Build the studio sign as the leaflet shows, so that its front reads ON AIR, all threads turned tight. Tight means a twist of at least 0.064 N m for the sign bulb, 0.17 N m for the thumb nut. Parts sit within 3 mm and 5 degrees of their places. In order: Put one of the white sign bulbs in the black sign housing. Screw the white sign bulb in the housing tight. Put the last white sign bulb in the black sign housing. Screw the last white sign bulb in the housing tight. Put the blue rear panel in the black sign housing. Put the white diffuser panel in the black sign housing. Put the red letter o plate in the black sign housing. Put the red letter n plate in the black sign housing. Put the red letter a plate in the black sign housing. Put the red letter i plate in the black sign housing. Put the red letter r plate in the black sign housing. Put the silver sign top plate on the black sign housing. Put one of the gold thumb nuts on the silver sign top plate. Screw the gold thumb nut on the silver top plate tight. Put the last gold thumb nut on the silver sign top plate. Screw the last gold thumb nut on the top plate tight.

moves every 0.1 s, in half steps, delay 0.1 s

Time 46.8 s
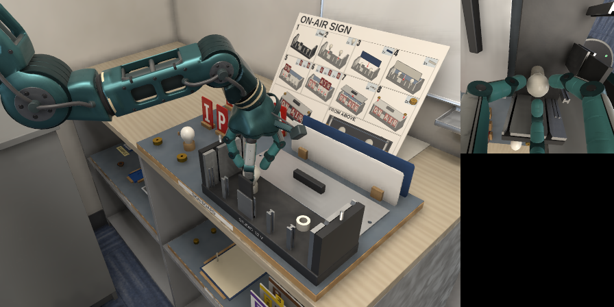C535 R504612402493600504407495464039t500472652i524514652m476514652e427555379

Ri501501500
Rt500499500
R500498500t500497500i503502500m498501500
R500490500t500492500i507504500m493504500
R500480500t500488500i510506500m489506500
R500476500
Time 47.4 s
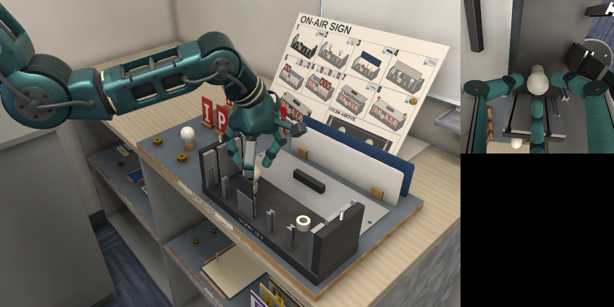C535 R504610402493600504407495464050t500466652i529517652m472516653e427555379

R500480500
R500488500
hold
hold
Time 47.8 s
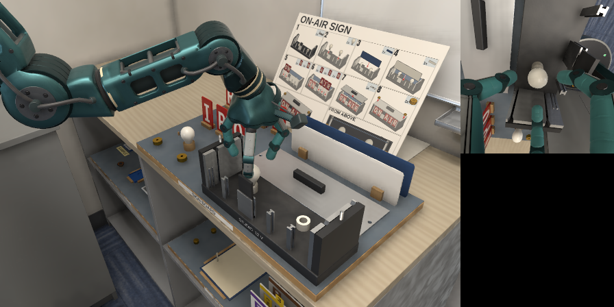C535 R504606402493600504407495464065t500459652i535520652m464521653e427555379

hold
R498500499
R495500498 B502500500
R491500496 B505500500
R487500494 B507500500
R485502495 B509500500
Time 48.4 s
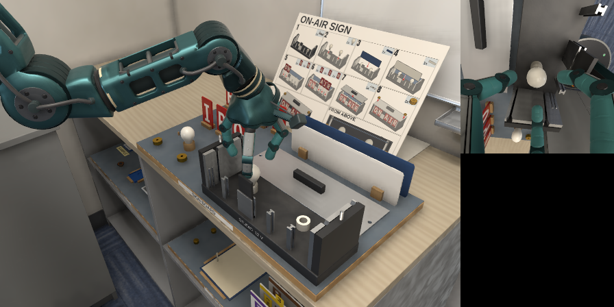C535 R503606402493600504407495464066t500459652i535520652m464521653e427556379

R481502494 B511500500
R477500492 B513500500
R476500490 B514500500
R472502490 B514500500
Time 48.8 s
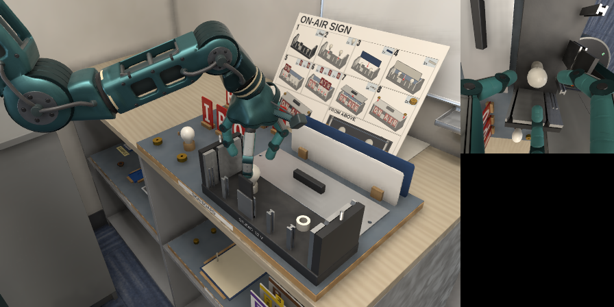C535 R504606402493600504407495464066t500459652i535520652m464521653e427558380

R472500490 B515500500
R470500489 B516500500
R472500490 B515500500
R474500491 B515500500
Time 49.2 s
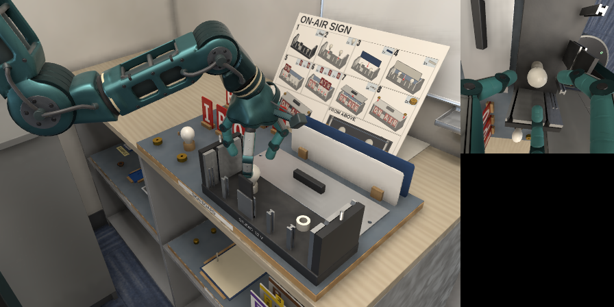C535 R504606402493600504407495464066t500459652i535520652m464521653e427560381

R474500491 B514500500
R476500490 B513500500
R478500490 B511500500
R481500494 B510500500
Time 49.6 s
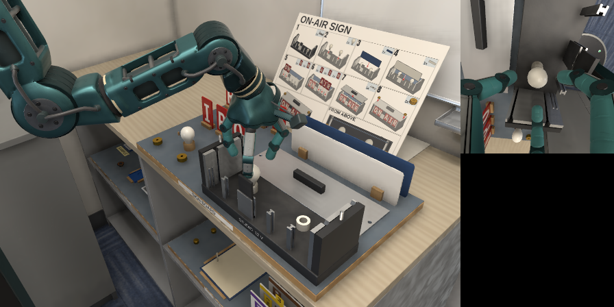C535 R504606402493600504407495464066t500459652i535520652m464521653e428561382

R485500495 B508500500
R491500496 B505500500
R495500498 B503500500
hold
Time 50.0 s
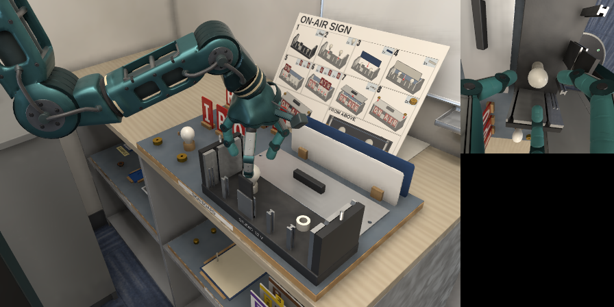C535 R504607402493600504407495464066t500459652i535520652m464521653e428561382

hold
hold
hold
hold
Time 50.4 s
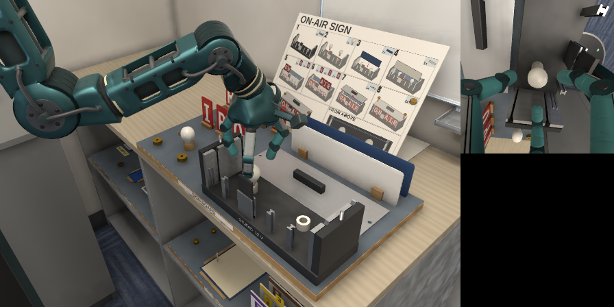C535 R504606402493600504407495464066t500459652i535520652m464521653e428561382

R497478503503498484500
R488454508506494467500
R470440524507480453500
R455436543506464446500
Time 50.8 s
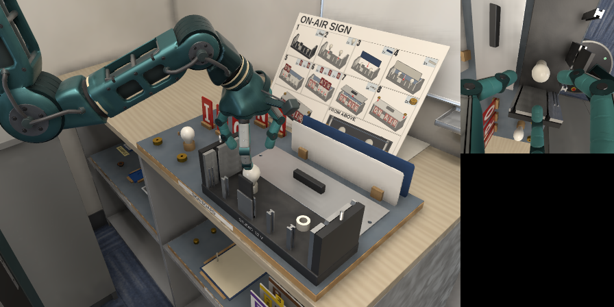C535 R502598404514599507411515458066t500459652i535520652m464521653e416563380

R443454565503448453500
R438478577497436466500
R439502585490426478500
R441516585485420489500
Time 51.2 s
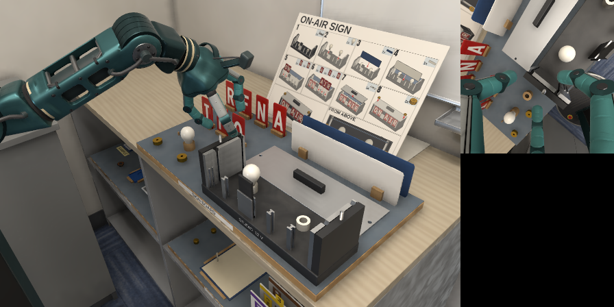C535 R489592420534592517445534424066t500459652i535520652m464521653e400561374

R442528584484416493500
R440534583484418493500
R442540584479422502500
R444544583474430515500
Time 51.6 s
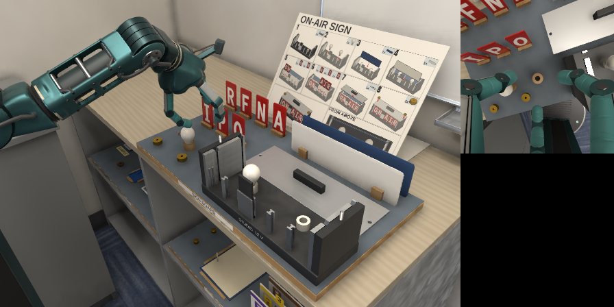C535 R477599438526594521499522403066t500459652i535520652m464521653e406562375

R452548579467446525500
R458548571464462528500
R470542553470478524500
R482530531479490517500
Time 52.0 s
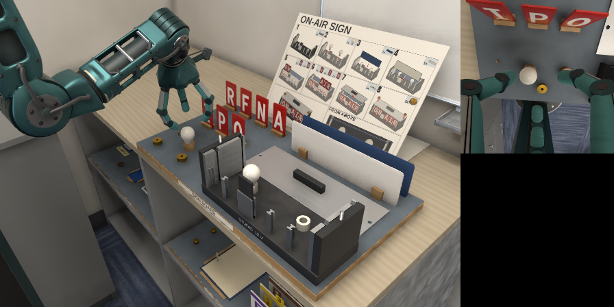C535 R467609452505600502526501404066t500459652i535520652m464521653e422562388

R490516513490496509500
hold
R499500497500500500500
hold
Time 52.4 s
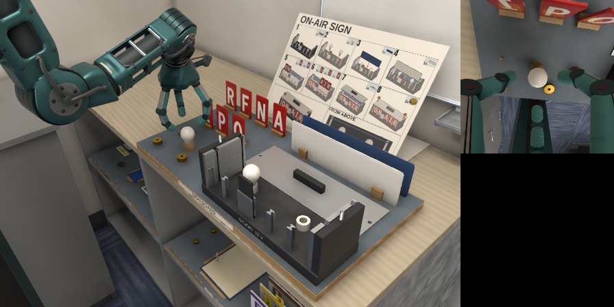C535 R466611453501600498528497404066t500459652i535520652m464521653e425561391

R502504501t500503500i498499500m503499500
R502520501t500508500i493496500m507496500
R500536500t500512500i490494500m511494500
R501540498t500512500i490494500m511494500
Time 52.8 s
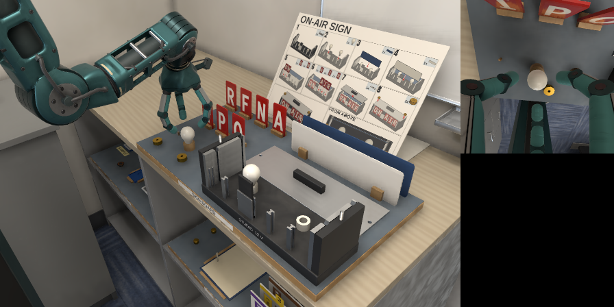C535 R466614454501600497528497404057t500464652i532518652m468518653e425561391

R501534498t500511500i490494500m510494500
R501520498t500503499i496498499m504498499
Rt500508497i489494496m511494496
Rt500502500i497499500m502499500
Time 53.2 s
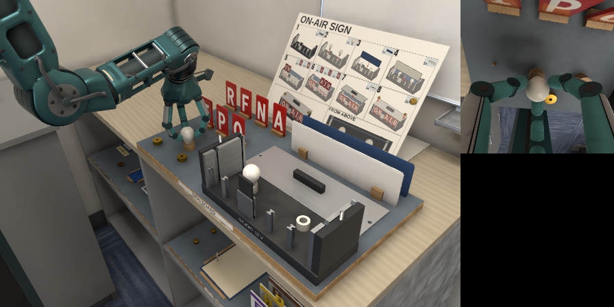C535 R466620453501600498528497404033t500475651i521512651m479512652e425561390

Rt500505499i494497498m506496498
R500500500t500510496i487493494m514492493
Rt500515493i481489490m520488489
Rt500513494i483490492m518490491
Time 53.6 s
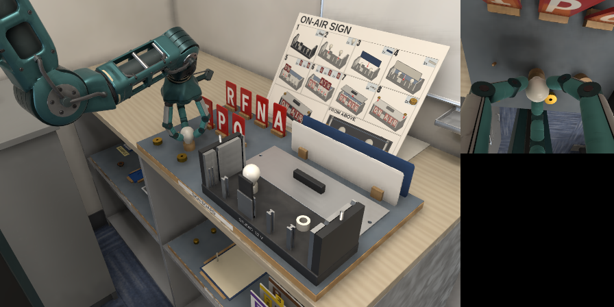C535 R466620453501600498528497404030t500477651i520512651m480512652e425561390

Rt500512495i484491492m517491492
hold
Ri485492493m516491492
Rt500511495
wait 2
R500482500
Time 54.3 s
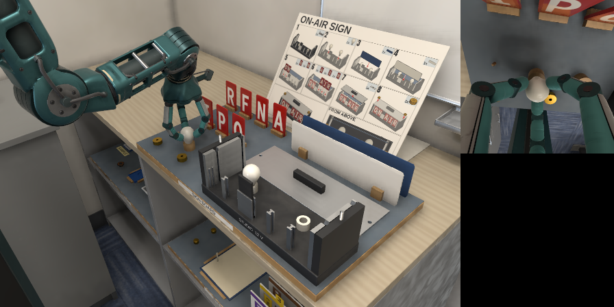C535 R466620453501600498528497404029t500477651i520511651m480511651e425561390

R500464500
R498448495506500496500
R499436488515500491500
R501422472522502485500
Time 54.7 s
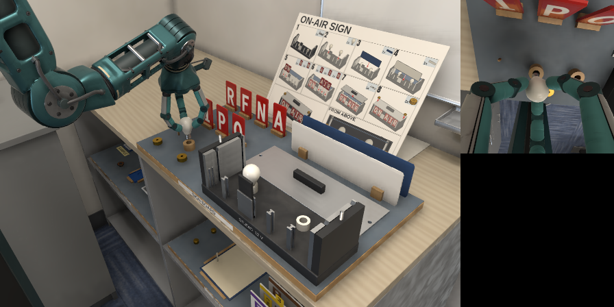C535 R466610452504600503528502404029t500477651i520511651m480511651e422562387

R509414460525502483500
R520418443524502480500
R532430433522504479500
R542446424515504480500
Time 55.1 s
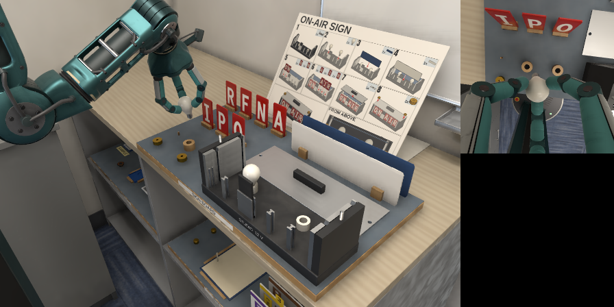C535 R469594443517597519527514405029t500477651i520511651m480511651e415563380

R551460420506506481500
R558476418497508486500
R562488418491508492500
R567498418490508493500
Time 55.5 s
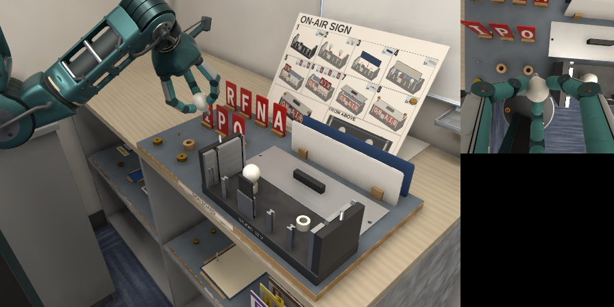C535 R482586424530593520524513404029t500477651i520511651m480511651e412563379

R567506418490508493500
R567512418489508495500
R565518417489508495500
R564522419489508495500
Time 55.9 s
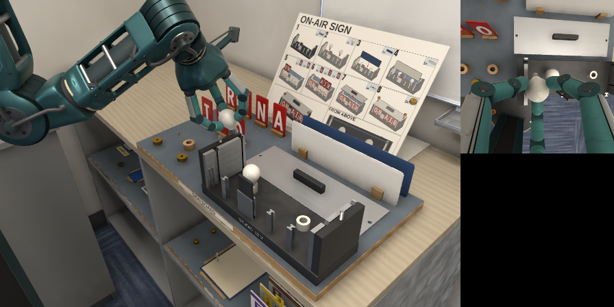C535 R495587408534593513520507402029t500477651i520511651m480511651e417563380

R562526423487508499500
R567530427487506510500
R571532428488506519500
R574534430489506526500
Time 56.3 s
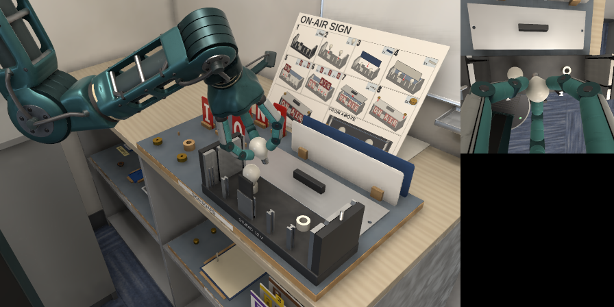C535 R511595389529596503514499401029t500477651i520511651m480511651e434560377

R571538433492504529500
R563544440493502530500
R552548451494502528500
R533542471497502521500
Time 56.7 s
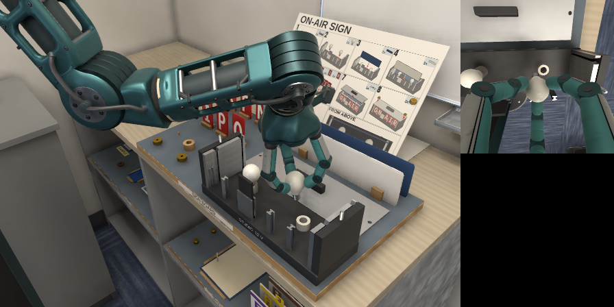C535 R524604375507600498513497401029t500477651i520511651m480511651e457551371

R515534491500500515500
R504522500
R499506502499500502500
hold
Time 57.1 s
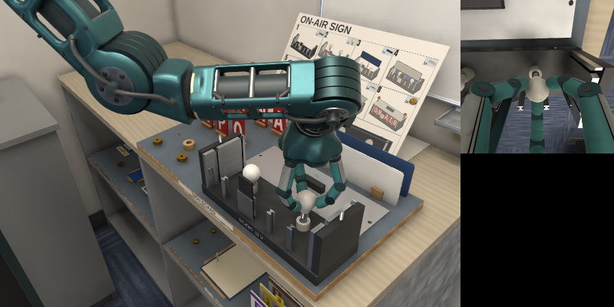C535 R526609374500600497513497401029t500477651i520511651m480511651e463547370

hold
R499502502496500498500
R498504504490500498500
R498510504489500500500
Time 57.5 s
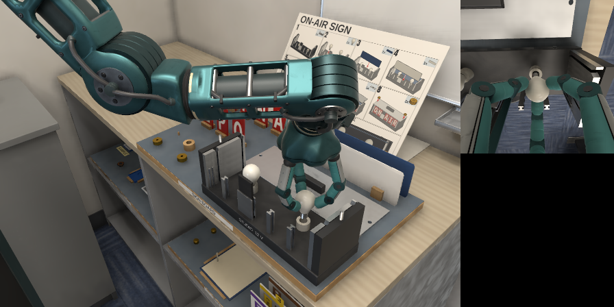C535 R526609374501600495513495401029t500477651i520511651m480511651e463547371

R498514504493500501500
R499514502496500500500
R500512500
R498508499
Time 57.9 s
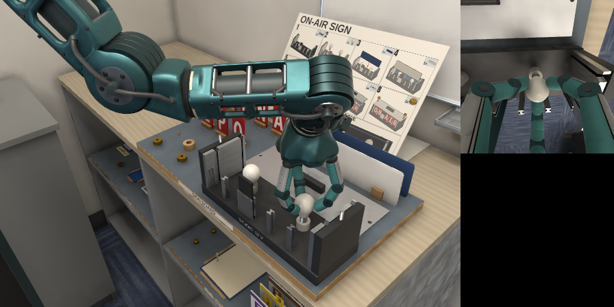C535 R525612375501600490513490401029t500477651i520511651m480511651e462548372

hold
R500502500
Ri484492492m516492492
hold
R500502500500504500500
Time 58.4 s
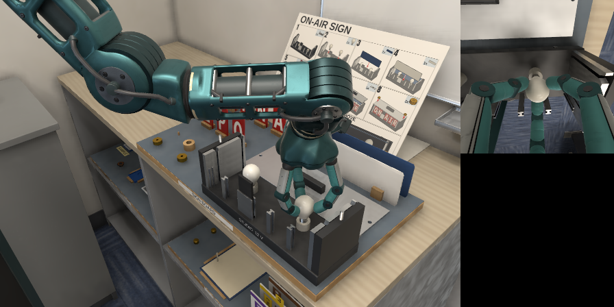C535 R525612374501600490513490401029t500477651i520511651m480511651e462547372

R500502500500524500500
R500502500500548500500i484492492m516491492
R501502498500576500500i484492492
R501502498500596500500i484492492m517491492
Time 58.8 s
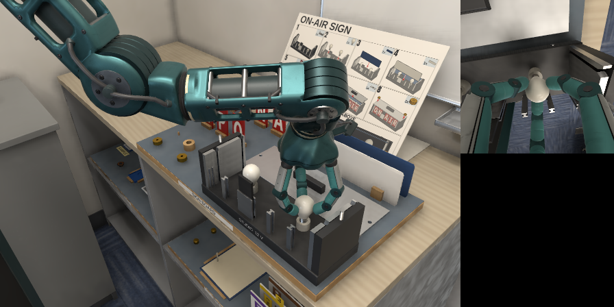C535 R526612374498599490488490401029t500477651i520511651m480511651e458550373

R499502497500604500500t500512495i484492492m517491492
R499502497501606498500i484492492m517491492
R499502497501606498500i484492492m517491492
R499502497500602500500i484492492m517491492
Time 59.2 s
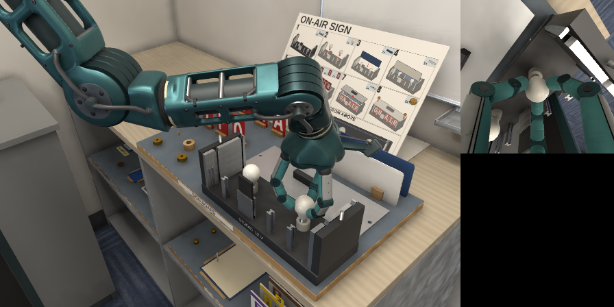C535 R526613374492600494429490430029t500477651i520511651m480511651e452554374

R499502497498586499500i484492492m517491492
R498502499498566499500i484492492m517491492
R498502499498536499500i484492492m517491491
R498502499500512500500i484492492m516491492
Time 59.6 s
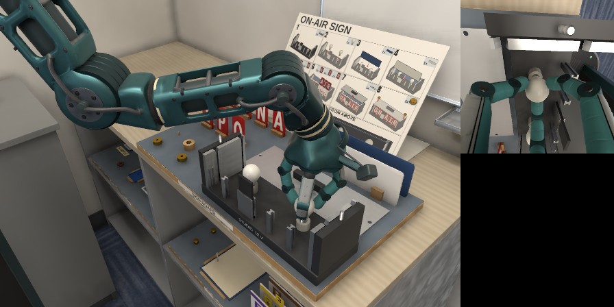C535 R526613374490600499401490489029t500477651i520511651m480511652e448556377

Ri484493492
Ri484493492
Rt500509497i488494495m513493495
R498502499500498500500t500503499i496498498m504498498
R498502499500492500500t500499500i501500500m499500500
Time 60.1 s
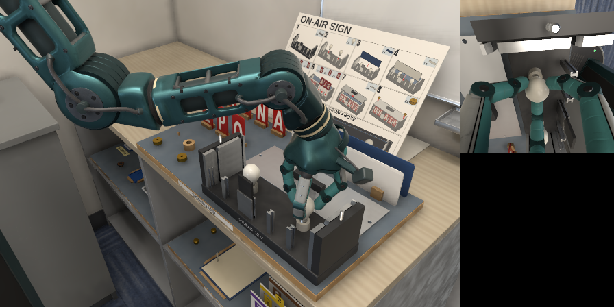C535 R526613374490600500401490491029t500477651i520511651m480512652e448556377

R498502499499472497500t500499500i501501500
R498502499500446496500t500498500i501501500m499501500
R497500501502420495500i502501500m499501500
R499500502506400492500
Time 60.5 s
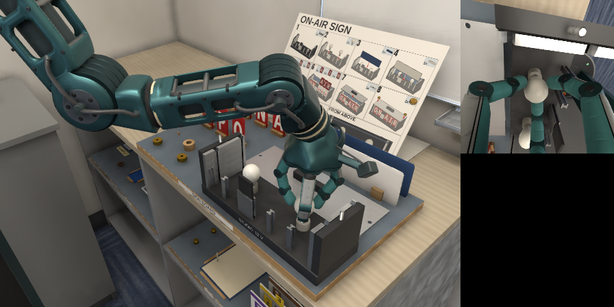C535 R525613374493600497411493455034t500474652i522512651m478512652e448556376

R502500501508390492500t500500499
R503498499508386492500
R504498500506386496500
R504500500503388499500
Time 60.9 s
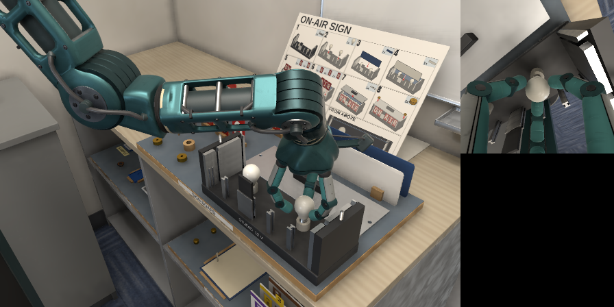C535 R525613374500600499474499404036t500474651i523513651m478513652e456551371

R502498501502388501500
R500498500500388500500t500499501i501500500m498501500
R500498500500388500500t500498501i501501501
R501498503500388500500t500498501i502501501
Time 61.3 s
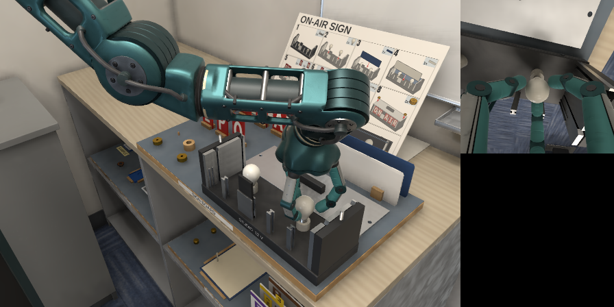C535 R525613374500600500554499416038t500473652i523513651m477514652e471540370

R502498501500388500500m498501501
R499500502499388502500
R499500502499388502500
R499498502500388500500
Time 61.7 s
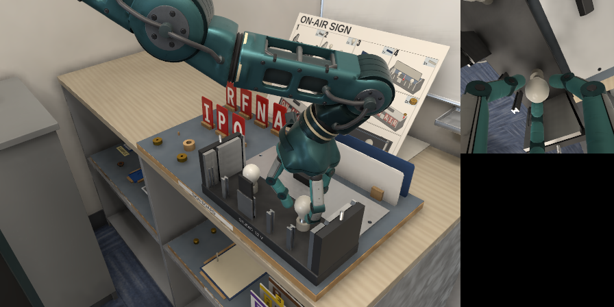C535 R526613374500600500597500474040t500472652i525514652m475514653e481531374

R499498502500388500500
R499500502500388500500
R499500502498390499500
R497500501498390499500
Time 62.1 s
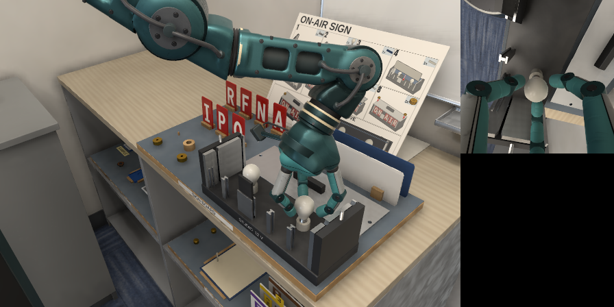C535 R526613375500600501578499562041t500472652i525514652m475515653e476536382

R498500499498388499500
R498500499500386500500
R498500499500388500500
R498500499498392499500
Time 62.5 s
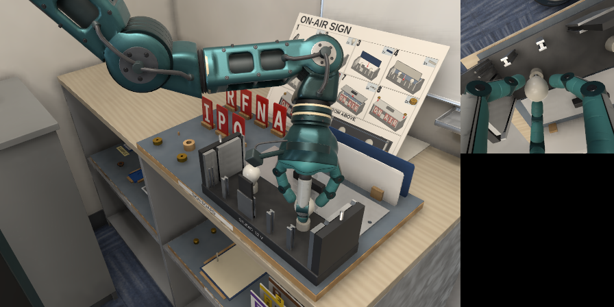C535 R526613375500600501506499600041t500472652i525514652m475515653e461548385

R498500499498410499500
R497500501498432499500
R500500500500464500500
R500502500500488500500
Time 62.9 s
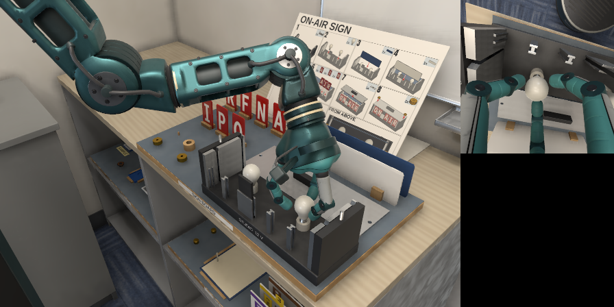C535 R525612374500600500456500590041t500472652i525514652m475515653e452554384

hold
hold
R500500500500502500500t500502500i498499500m503498499
R498500499500504500500t500504500i496498500m505497499
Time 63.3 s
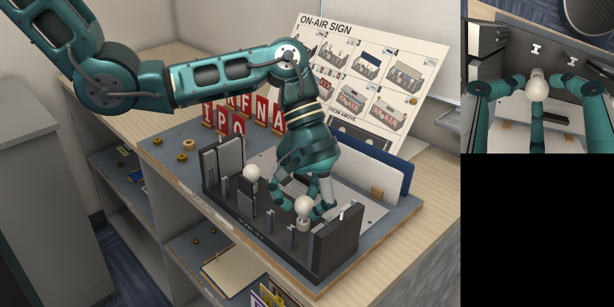C535 R526613374500600500455500589040t500472652i524514652m475514653e452554384

R500500500500506500500
R500500500500510500500t500504500i496498500m504498500
R500500500500528500500t500501499i498499499m502499499
R500500500500552500500t500507497i491495496m509495496
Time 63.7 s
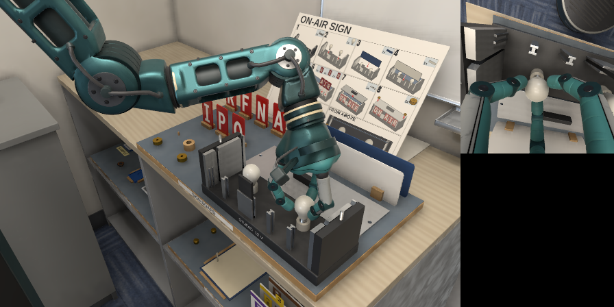C535 R525613374500600500466500594033t500475652i521512652m479512652e454553384

R499500502502580501500t500512495i485491492m515491492
R502500501502602501500t500513495i484491492m516491492
R502500501500610500500
R500498500499612502500
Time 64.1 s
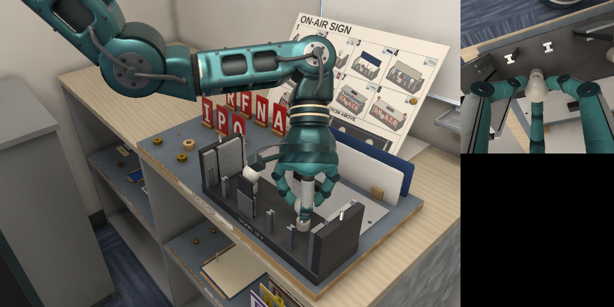C535 R526613374501600500534499594029t500476652i519511651m480511651e466545385

R500498500499612502500
R500498500500612500500
R500498500500610500500
R500498500502610501500
